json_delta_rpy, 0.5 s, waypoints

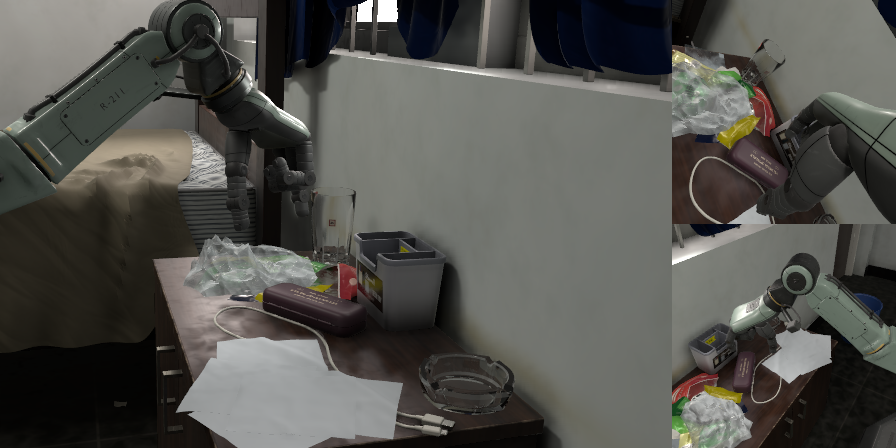R 617 162 155, 10 -17 -98, 86 50 0, 62, tips 20 1 149, 20 112 150, 8 52 89, -13 49 80. Camera 373 -819 394, 31 92 -24, 95 -31 4

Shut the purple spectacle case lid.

{"arm": {"position": {"x": -4.0, "y": -2.4, "z": 3.4}, "rotation": {"roll": 1.1, "pitch": 0.2, "yaw": -0.6}, "grip": 0.59, "thumb": {"thumb_x": 0.1, "thumb_y": -4.5, "thumb_z": 0.0}, "index": {"index_x": 0.1, "index_y": 2.6, "index_z": -0.1}, "middle": {"middle_x": -0.1, "middle_y": 0.1, "middle_z": -0.2}, "ring": {"ring_x": 0.0, "ring_y": 0.0, "ring_z": 0.1}}}
